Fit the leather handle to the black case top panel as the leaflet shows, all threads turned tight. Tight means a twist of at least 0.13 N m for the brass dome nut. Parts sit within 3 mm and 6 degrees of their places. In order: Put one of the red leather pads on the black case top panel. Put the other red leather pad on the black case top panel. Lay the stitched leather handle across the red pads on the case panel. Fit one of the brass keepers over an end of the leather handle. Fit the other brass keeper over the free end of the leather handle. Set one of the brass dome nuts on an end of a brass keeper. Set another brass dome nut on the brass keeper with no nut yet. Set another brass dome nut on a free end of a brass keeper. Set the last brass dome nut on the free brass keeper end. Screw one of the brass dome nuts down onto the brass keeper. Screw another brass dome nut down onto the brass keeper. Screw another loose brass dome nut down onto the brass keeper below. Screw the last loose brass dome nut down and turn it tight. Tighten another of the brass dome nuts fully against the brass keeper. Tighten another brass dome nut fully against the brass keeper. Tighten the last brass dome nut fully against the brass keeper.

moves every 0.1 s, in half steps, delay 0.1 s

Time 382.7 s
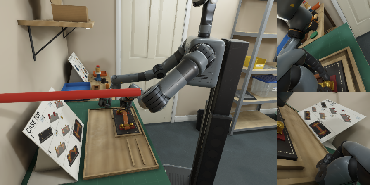C522 R444652529479591463456458421000t535564580i522519597m506544575r487540567e543587567 L486643517497600505552505415004t517468623i525441624m506455564r486458556e519570410

Rt493479509i505561525 L496500499499518499500
Rt493480508i505558525
Rt493479509i505561525 L493500496
Rt493480508i505558525
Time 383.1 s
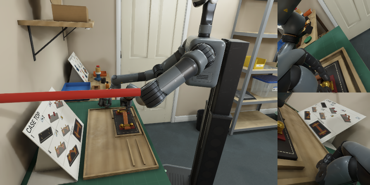C522 R444652529479591463456458421000t535564580i522519596m506544575r487540567e543586567 L486643517498600504543505410003t517468623i525442624m506455564r486458556e517567410

Rt493479509i505561525 L499500499500500500500
Rt493480508i505558526
Rt493479509i505561526
Rt493480508i505558526
Rt493479509i505561525 L499500499
Rt493480508i505558525
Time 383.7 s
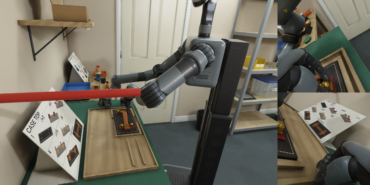C522 R444652529479591463456458421000t535564580i522519597m506544575r487540567e543586567 L487643517498600504543505410002t515467623i524442624m506455564r486458556e517568410

Rt493479509i505561525
Rt493480508i505558525
Rt493479509i505561526 Lt506474490i498524488
Rt493480508i505558526 Lt503488497i499511496
Rt493479509i505561526 Lt500501500i500499500
Rt493480508i505558525
Rt493479509i505561525 Lt500501500i500499500
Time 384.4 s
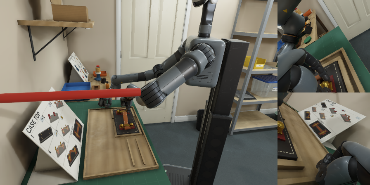C522 R444652529479591463456458421000t535564580i522519597m506544575r487540567e543587567 L487642517498600504543505410005t515469623i525440624m506455564r486458556e517568410

Rt493480508i505558525 Lt500501500i500499500
Rt493479509i505561525 Lt500502500i500498500
Rt493480508i505558525 Lt500502499
Rt493479509i505561525 Li500499499
Rt493480508i505559526
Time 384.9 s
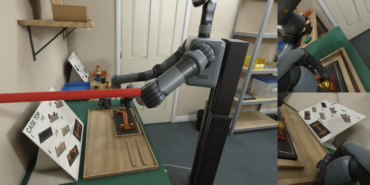C522 R444652529480591463456458421000t535564580i522518596m506544575r487540567e543587567 L486643517498600504543505410009t515471622i525438624m506455564r486458556e517567410

Rt493479509i505561526
Rt493480508i505559526 L497500500
Rt493479509i505561526 L491500497
Rt493480508i505558526 L491500497
Rt493479509i505561525
